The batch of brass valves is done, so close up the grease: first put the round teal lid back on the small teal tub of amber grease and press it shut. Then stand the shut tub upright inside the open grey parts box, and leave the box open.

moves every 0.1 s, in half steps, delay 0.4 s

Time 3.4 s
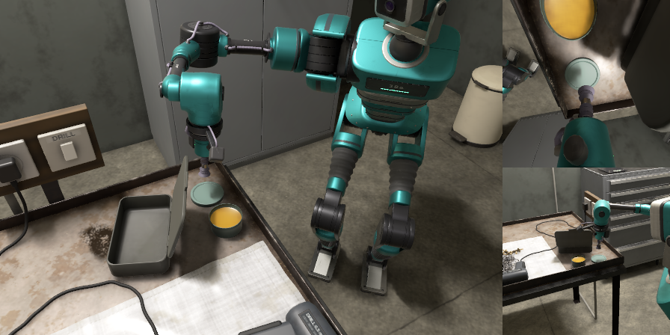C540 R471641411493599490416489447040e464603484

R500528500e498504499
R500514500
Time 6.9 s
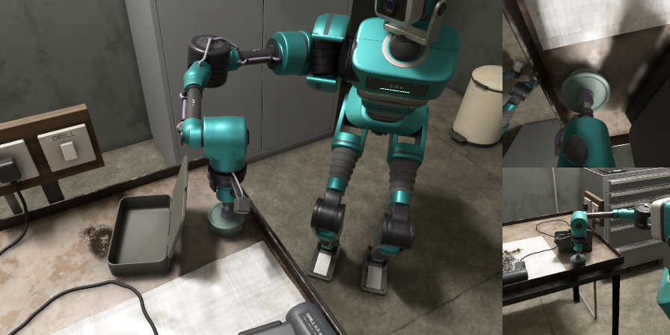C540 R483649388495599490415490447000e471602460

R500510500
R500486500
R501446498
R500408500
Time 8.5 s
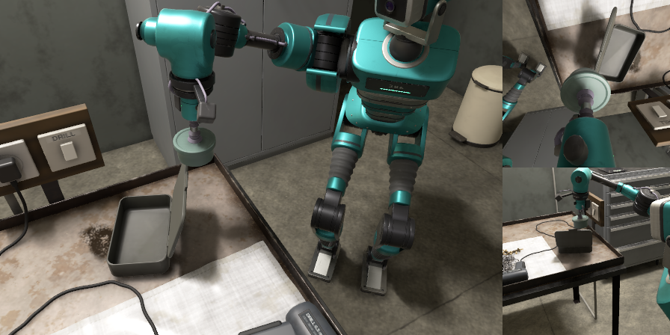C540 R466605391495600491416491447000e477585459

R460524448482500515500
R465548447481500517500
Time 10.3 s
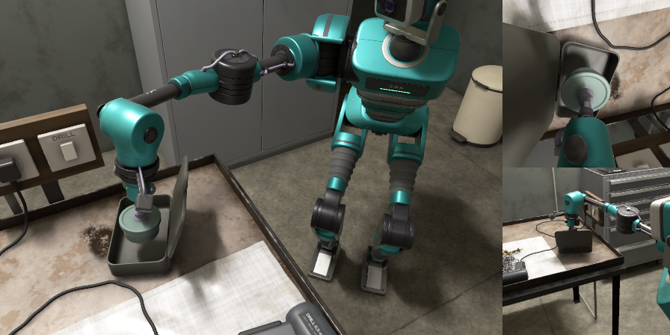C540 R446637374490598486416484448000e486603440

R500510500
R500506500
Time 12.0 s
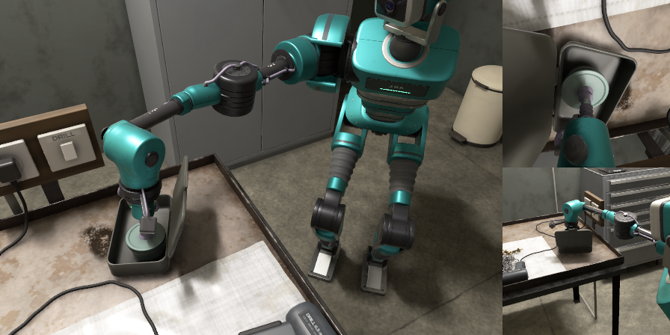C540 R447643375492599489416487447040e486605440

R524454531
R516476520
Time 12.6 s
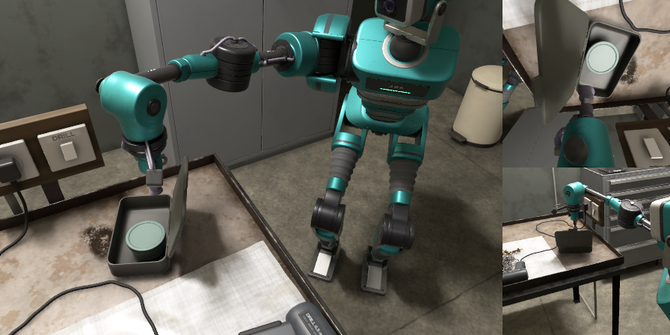C540 R453624384499600499415499447040e483595445

hold
hold
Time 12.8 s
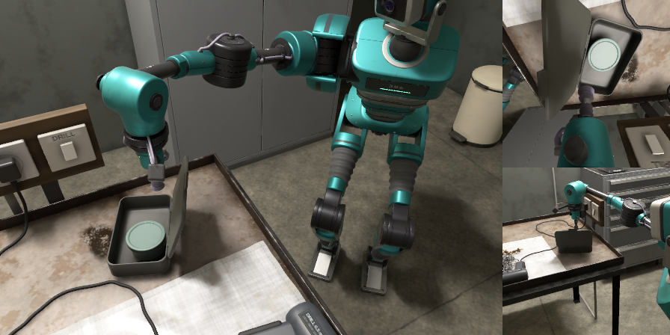C540 R454624384500600499415499447040e483594446

hold
hold
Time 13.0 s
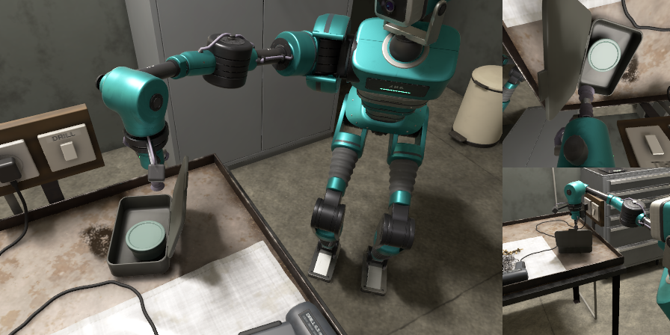C540 R454624384500600499415500447040e483594446

hold
hold
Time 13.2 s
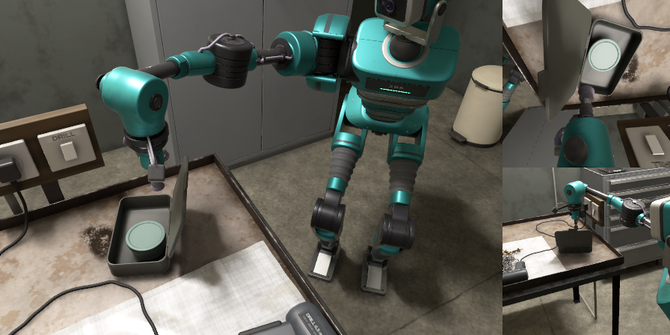C540 R454624384500600499415500447040e483594446

hold
hold
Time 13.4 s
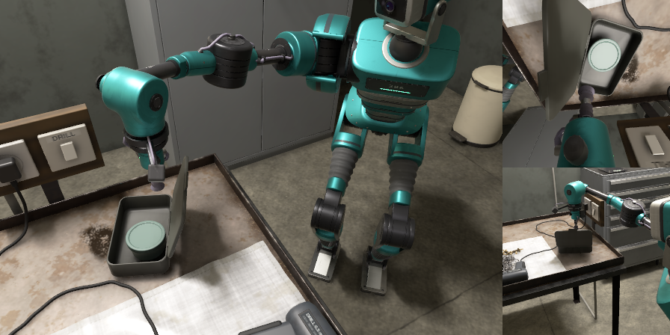C540 R454624384500600499415500447040e483594446

hold
hold
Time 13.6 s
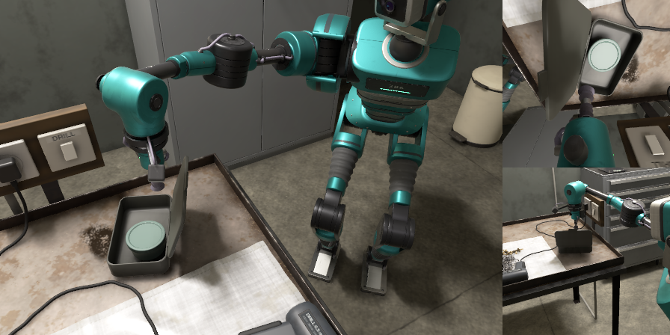C540 R454624384500600499415500447040e483594446

done
